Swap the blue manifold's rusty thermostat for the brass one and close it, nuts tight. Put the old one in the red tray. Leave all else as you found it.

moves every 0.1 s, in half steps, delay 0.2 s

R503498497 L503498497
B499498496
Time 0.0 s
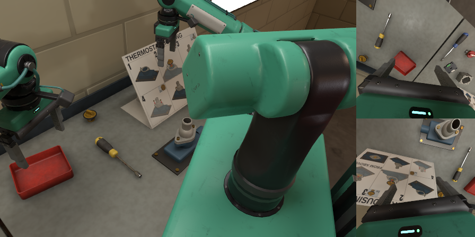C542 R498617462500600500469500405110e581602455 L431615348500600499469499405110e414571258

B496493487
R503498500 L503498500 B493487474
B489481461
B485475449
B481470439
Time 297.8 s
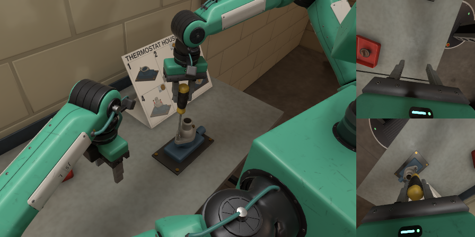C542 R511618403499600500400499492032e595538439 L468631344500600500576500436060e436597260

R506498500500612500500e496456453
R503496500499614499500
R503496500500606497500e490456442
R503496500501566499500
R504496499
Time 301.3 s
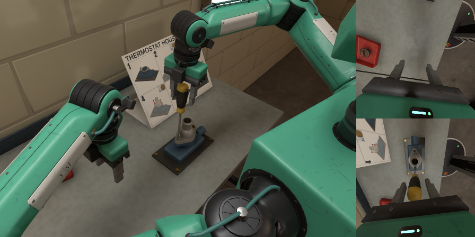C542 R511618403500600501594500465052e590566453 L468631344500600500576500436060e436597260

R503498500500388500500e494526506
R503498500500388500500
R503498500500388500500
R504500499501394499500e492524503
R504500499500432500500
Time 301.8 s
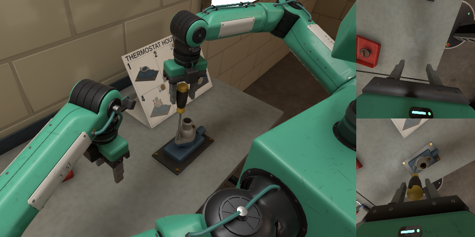C542 R511618403500600500578500563052e588574455 L468631344500600500576500436060e436597260

hold
R503498500
R501498499500500500460
R501498499500500500460
R503498500500500500460
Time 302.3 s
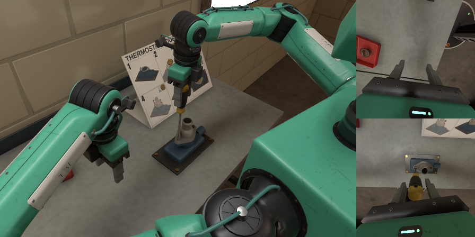C542 R511618403500600500547500588052e588576455 L468631344500600500576500436060e436597260

R503498500501500501467
R504498499501508501500
R503498500501546501500
R503498500500586500500e504478496
R503498500500606500500
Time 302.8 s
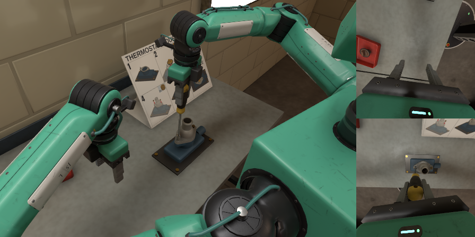C542 R511618403500600500552500585033e588575455 L468631344500600500576500436060e436597260

R503498500501610501500
R504498501501612501500e504472493
R504498501500612500500
R504498501501612499500e503466489
R504498499501612499500
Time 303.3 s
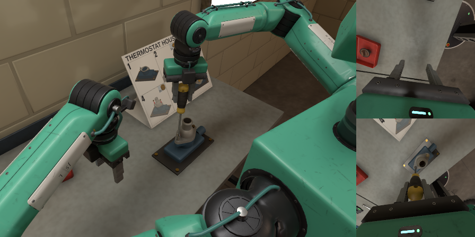C542 R511618403499600500600501505033e590568454 L468631344500600500576500436060e436597260

R506498500501610499500
R506498500500610497500e501468487
R504498501500610497500
R506498500500612497500e500466483
R504498499499612499500
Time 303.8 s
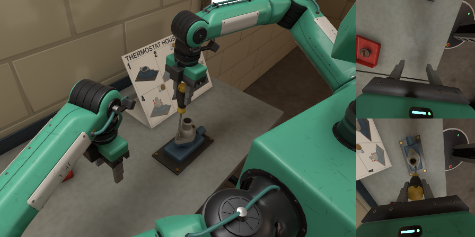C542 R511618403499600500557501418034e592559451 L468631344500600500576500436060e436597260

R504498499499610499500e501464482
R504498499500610500500
R504498499500612500500
R504498499500612500500e501462476
R504498499500614500500
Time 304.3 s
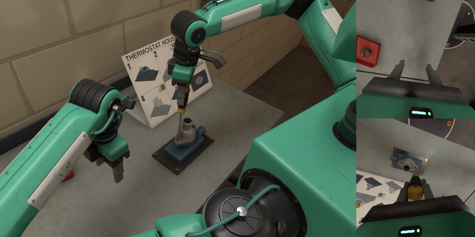C542 R511618403499600500460500408033e593550446 L468631344500600500576500436060e436597260

R503498500500614500500e501458470
R504496501500606500500
R504496501501568501500
R504496501503530500500
hold
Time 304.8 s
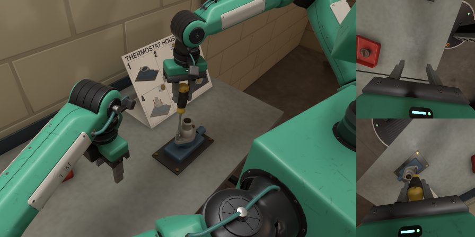C542 R511618403500600500402500479032e594541440 L468631344500600500576500436060e436597260

hold
R506496500500496500500
R504492499500490500500
R504478499500488500500
R504458499500490500500
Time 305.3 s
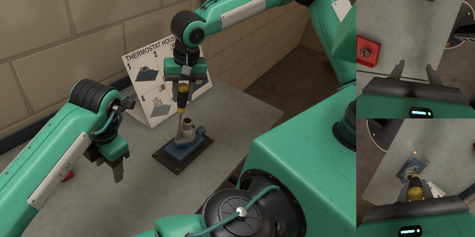C542 R511618403500600500402500482032e594541440 L468631344500600500576500436060e436597260

R504436499500490503500e511480491
R501420501500482506500e520480494 L506496503501500499500
R500420503494456514500e530502515 L520488531507502493500
R503440506492430523500e538530538 L536478564513506487500
R507464521493418527500e545548554 L551470596517508480500
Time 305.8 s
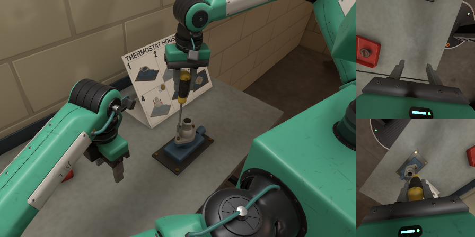C542 R511604403497600499405497468032e600538441 L469631345501600501576500435060e436597262

R511482534497418528500e548558556 L560464610521510476500
R514492540500418531500e553568558 L563460613523512474500
R519496541504416535500e557576556 L564460612525510474500
R519498541509416540500e561580552 L564460612525510474500
R517502542511416542500e561584546 L564458614525510474500
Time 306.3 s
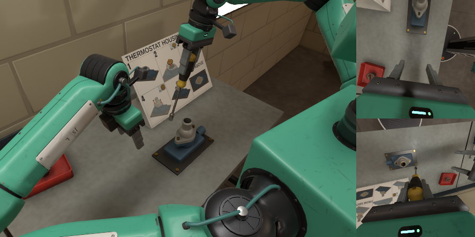C542 R513597411476596485455476414032e614554455 L482623372521596517570497429060e430596286

R516514541514418545500e557588539 L564458614524512473500
R514524537519418547500e555594535 L564456614524512473500
R514530534523422548500e551594528 L563458613525510474500
R514530531526426551500e554596522 L560460607524508476500
R514530531527428555500e552596515 L553472589520508480500
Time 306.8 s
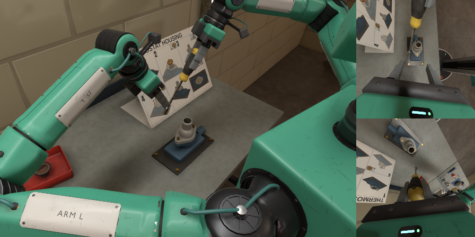C542 R516601422456585470536486408032e629576465 L498612402545583533562497422060e431599311

R513528530528434554500e545588508 L545488568516506484500
R510516518520460534500e525554503 L543514551511502491500
R504504504507486513500e506518500 L543532539507500496500
L538538527
L531534520
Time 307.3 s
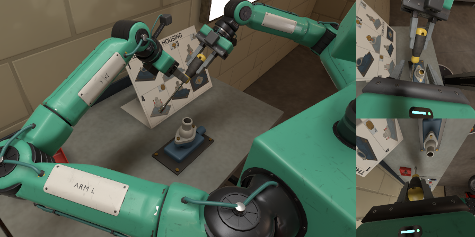C542 R519607429442571460575526439032e639593468 L511610423557571541558500418060e435604327

L518520510500500500500
L507506501500500500460
L500498497500500500460
L500498497500500500460
R501496496500498500500 L500498500500500500472
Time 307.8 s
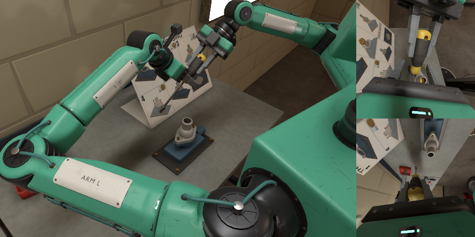C542 R519607429442571459575526439032e639593468 L516616426558571541558500418037e436606330

hold
R501498496
hold
hold
R501498496500498500524
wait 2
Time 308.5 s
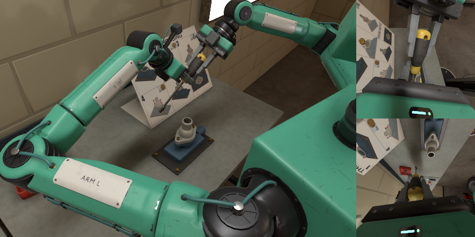C542 R519607429442571460575526439035e639593468 L516616426558571541558500418027e436606330

hold
R514484506
R534456520
R557438534 L494504492500498500500
R569434541 L482518485497496500500
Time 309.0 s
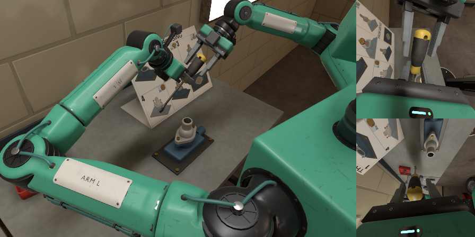C542 R520605430443571459575526439056e641592467 L516616427558571541558500418027e436606331

R582442542e565490488 L459536476483482500500
R593454542500500500500e579494483 L433550468463462500500
R595466538e579500480 L414560459449446500500
R588474534e568504480 L401570455442434502500
R561482524 L395572452445426504500
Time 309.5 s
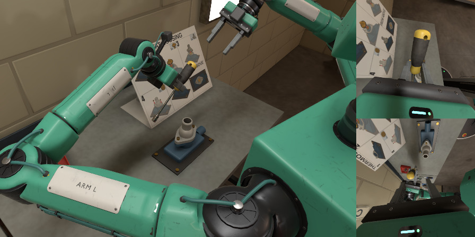C542 R541591442442571459575526439056e660590463 L505625421550578538572486433027e433606321

R528492511 L391574451446422506500
L391572451452420509500
R499498496 L391576451455416511500
L395578452459414516500
L405582456466416520500e499502487
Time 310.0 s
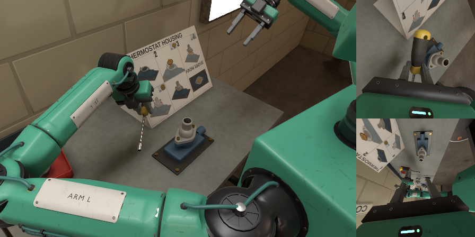C542 R552588446442571459575526439056e666590462 L477645409525594522596473506027e431603309

L421590463473422521500e500506497
L441598472477430520500
L465598482484450516500
L486590492494476509500
L497568497499492504500
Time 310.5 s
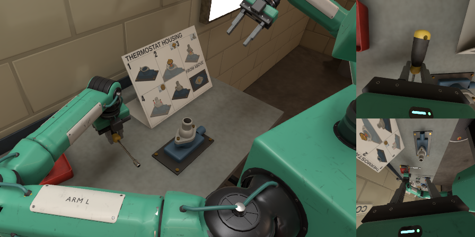C542 R552588446443571459575526439056e666590461 L456669399500600504569497572027e431607308

L500538497
L501514499
L501504499
L501502499
hold
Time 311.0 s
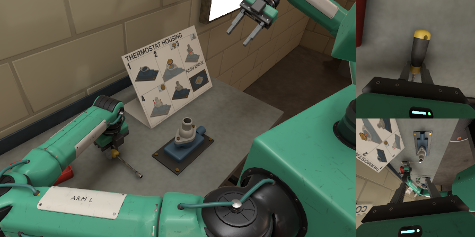C542 R552587446443571459575526439056e666590461 L455682398496600502564501577027e432611309

hold
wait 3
R499498496 L500498497
hold
hold
hold
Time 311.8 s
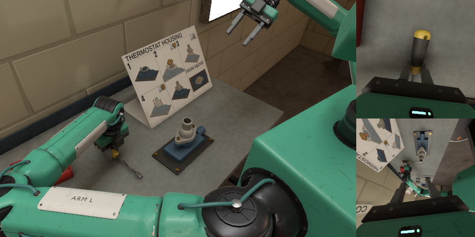C542 R551588446443571459575526439056e666590462 L455682398497600502564500577027e432611309

L501498499500500500533
hold
hold
hold
L500492497
L500468497
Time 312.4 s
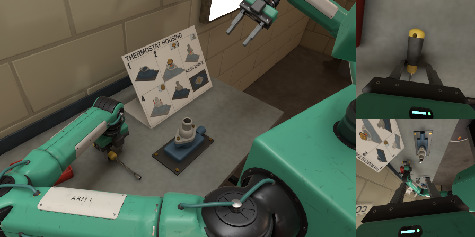C542 R551587446443571459575526439056e666590462 L455682398497600502564500577060e432611309

L503440497
L510422493
L518418487e496466493
L531414480e496462490
L542414474e497462494
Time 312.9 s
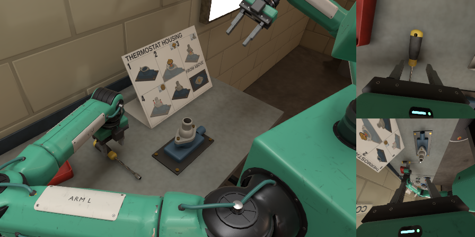C542 R551588446443571459575526439056e666590462 L456670397496600503564500577060e431605307

L544420473
L535436476
R500498497 L520460486
hold
hold
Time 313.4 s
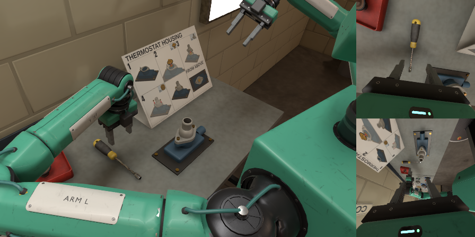C542 R551587446443571459575526439056e666590462 L465650392496600503564500577060e430598305

L501500499
hold
hold
hold
hold
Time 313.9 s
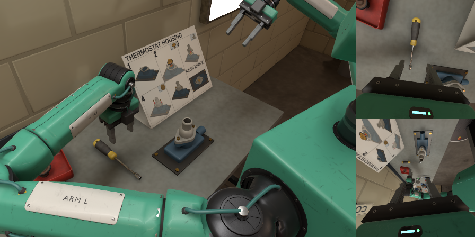C542 R551588446443571459575526439056e666590462 L466650392496600502564501577060e430598306

hold
hold
hold
hold
hold
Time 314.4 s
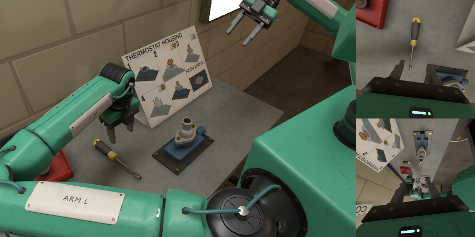C542 R551588446443571459575526439056e666590462 L466650392497600502564501577060e430598306

done
